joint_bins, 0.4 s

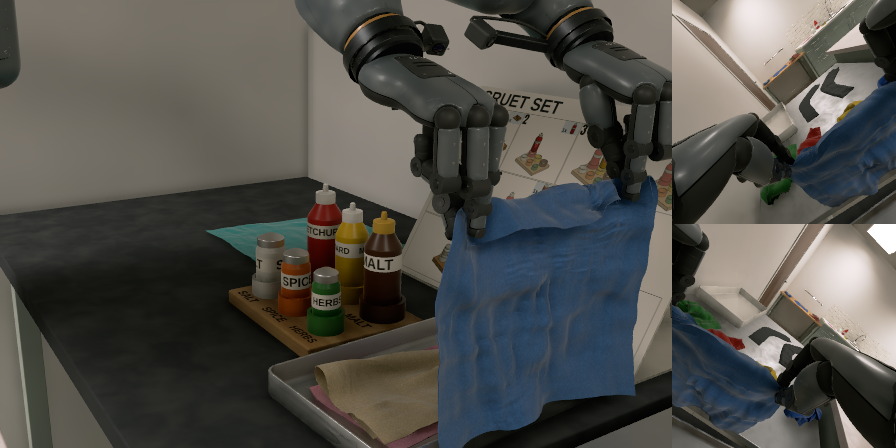R joints 91 32 -85 72 -130 88 -79, 671 -52 227, 16 -14 -98, 76 -61 21, 0, tips 14 38 123, 24 49 124, 6 45 64, -14 43 56. L joints 84 41 -85 59 108 -30 -13, 796 101 233, 18 -13 -98, -74 63 -22, 0, tips 13 -41 124, 24 -50 125, 6 -45 64, -14 -43 56. Torso joints 709. Base. Camera 749 -626 390, -29 91 -28, 95 31 1

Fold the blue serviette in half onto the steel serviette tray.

125 123 130 137 133 134 138 0 128 128 128 128 128 128 128 128 128 128 128 128 132 150 110 161 124 134 144 1 128 128 128 128 128 128 128 128 128 128 128 128 129 128 128 128
